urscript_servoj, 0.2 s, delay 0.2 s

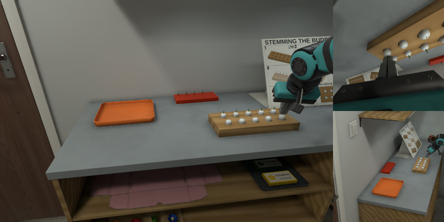R joints 20 -20 133 -15 37 28, 496 -200 855, 42 -33 -85, 62 79 0, 1. Camera 107 411 1155, 82 -37 -43, -42 -91 -3
servoj([0.3558, -0.3488, 2.3154, -0.2702, 0.6493, 0.4820])
rq_move(252)

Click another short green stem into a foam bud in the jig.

servoj([0.3577, -0.3463, 2.3221, -0.2722, 0.6410, 0.4831])
rq_move(222)
